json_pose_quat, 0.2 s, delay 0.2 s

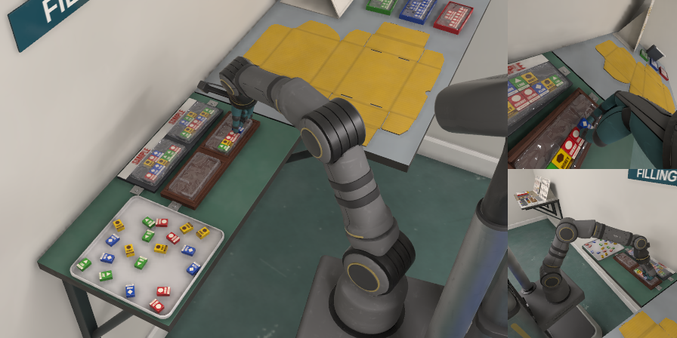R 435 -321 831, 15 19 -97, -14 -97 -21, 5, tips 13 26 104, 13 51 106, 6 38 56. Base. Camera 72 717 1829, 21 -66 -72, -95 -31 1
{"arm": {"position": [0.435, -0.321, 0.831], "rotation": [0.100, -0.990, 0.076, -0.066], "gripper": 0.005, "thumb": [0.013, 0.026, 0.104], "index": [0.013, 0.051, 0.106], "middle": [0.006, 0.038, 0.056]}, "base": [0.000, 0.000, 0.000]}

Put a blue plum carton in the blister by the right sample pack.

{"arm": {"position": [0.436, -0.319, 0.831], "rotation": [0.101, -0.990, 0.076, -0.066], "gripper": 0.008, "thumb": [0.013, 0.024, 0.105], "index": [0.013, 0.052, 0.106], "middle": [0.006, 0.037, 0.056]}}
